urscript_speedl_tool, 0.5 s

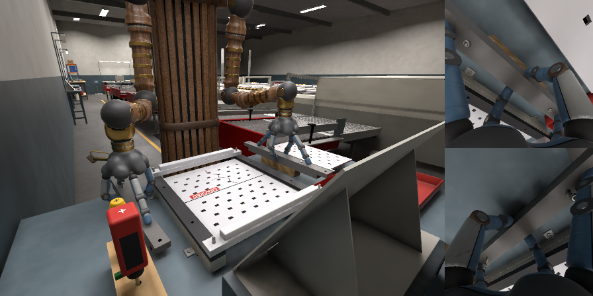R -292 385 575, -1 100 1, 78 0 63, 42, tips 0 -30 178, 137 0 165, 0 31 178, -143 0 160. L 267 350 892, -1 100 0, 82 0 57, 42, tips 0 31 179, 141 0 162, 0 -31 179, -142 0 161. Base. Camera 420, 0 33 94, 100 0 0

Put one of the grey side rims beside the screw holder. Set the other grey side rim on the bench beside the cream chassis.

speedl(in_tool([-0.001, -0.001, -0.024, 0.00, 0.00, 0.00]), a=5) # right
rq_move(189) # right
set_thumb([0.000, -0.004, 0.000]) # right
set_index([0.017, 0.001, -0.015]) # right
set_middle([0.000, 0.002, 0.001]) # right
set_ring([-0.007, 0.000, -0.006]) # right
speedl(in_tool([-0.001, -0.001, -0.014, 0.00, 0.00, 0.00]), a=5) # left
rq_move(186) # left
set_thumb([0.000, 0.006, 0.000]) # left
set_index([0.011, 0.000, -0.009]) # left
set_middle([0.000, -0.004, 0.000]) # left
set_ring([-0.008, 0.000, -0.005]) # left
set_base([0.000, 0.000, 0.000])
